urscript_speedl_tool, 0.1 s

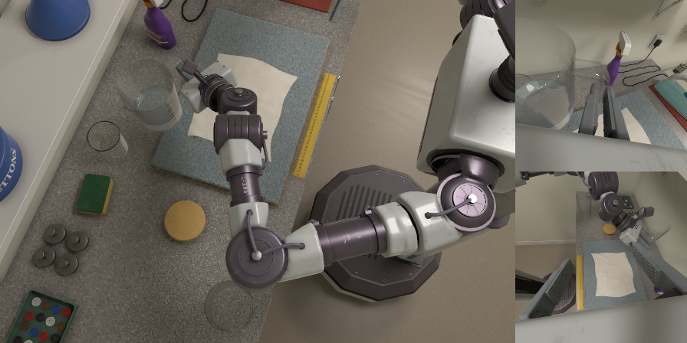R 94 739 579, -40 60 -70, -92 -31 26, 104. L -170 906 547, -59 41 70, 76 -1 65, 9. Camera 2045, 0 95 31, 100 0 0

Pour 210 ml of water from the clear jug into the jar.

speedl(in_tool([0.000, 0.000, 0.000, 0.00, 0.00, 0.00]), a=5) # right
rq_move(0) # right
speedl(in_tool([-0.062, -0.002, -0.207, -0.57, 0.03, 0.29]), a=5) # left
rq_move(254) # left
